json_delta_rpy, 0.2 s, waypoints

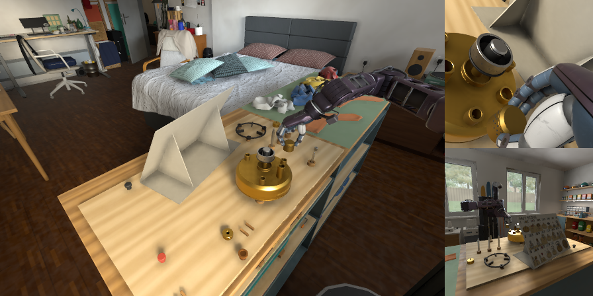R 448 -266 168, 0 -1 -100, 100 0 0, 28, tips 13 18 104, 20 59 105, 5 59 105, -8 34 50, -18 33 45. Base. Camera 518 374 573, 20 -79 -58, -97 -24 -1

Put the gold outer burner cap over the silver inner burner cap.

{"arm": {"position": {"x": 39.1, "y": 34.0, "z": 39.6}, "rotation": {"roll": 0.1, "pitch": 0.0, "yaw": 16.0}, "grip": 0.17, "thumb": {"thumb_x": 0.8, "thumb_y": 13.2, "thumb_z": -3.2}, "index": {"index_x": -1.1, "index_y": -8.3, "index_z": -1.9}, "middle": {"middle_x": -0.1, "middle_y": -7.5, "middle_z": -2.2}, "ring": {"ring_x": 0.4, "ring_y": 0.1, "ring_z": -1.0}, "little": {"little_x": 0.2, "little_y": 0.0, "little_z": -1.1}}}
